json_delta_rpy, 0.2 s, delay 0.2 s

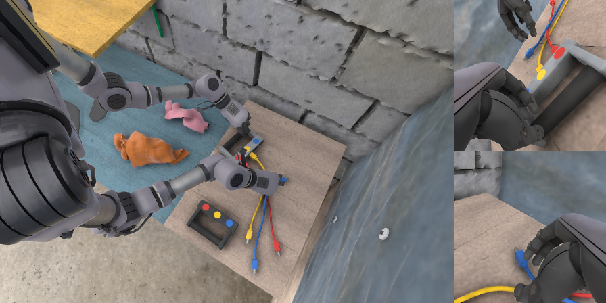R 461 -254 64, 31 18 -93, 66 -74 8, 34, tips 15 22 124, 23 72 126, 5 72 125, -11 40 66, -27 38 59. L 494 -27 44, 29 -13 -95, -13 98 -17, 17, tips 15 -31 124, 22 -63 125, 5 -62 125, -11 -40 66, -27 -38 59. Base. Camera 196 -419 917, 21 35 -91, 84 -54 -2

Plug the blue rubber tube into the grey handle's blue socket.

{"right": {"position": {"x": 4.5, "y": -10.2, "z": -3.3}, "rotation": {"roll": 0.1, "pitch": 0.2, "yaw": -8.0}}}
